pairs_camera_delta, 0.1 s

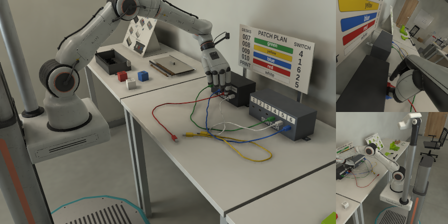R 255 -102 1425, 20 86 46, 22 42 -88, 10, tips 22 44 176, 22 90 178, 9 62 95, -14 60 84, -31 57 76. Base. Camera 663, -7 -88 -47

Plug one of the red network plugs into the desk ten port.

position x=-15 y=-12 z=-20 rotation rx=+0.4 ry=-0.8 rz=-0.7 grip=+18 thumb thumb_x=+0 thumb_y=-14 thumb_z=+1 index index_x=-1 index_y=+7 index_z=+1 middle middle_x=+0 middle_y=+0 middle_z=+2 ring ring_x=+0 ring_y=-3 ring_z=+6 little little_x=+2 little_y=-3 little_z=+5 | base forward=+0 left=+0 turn_left=+0.0
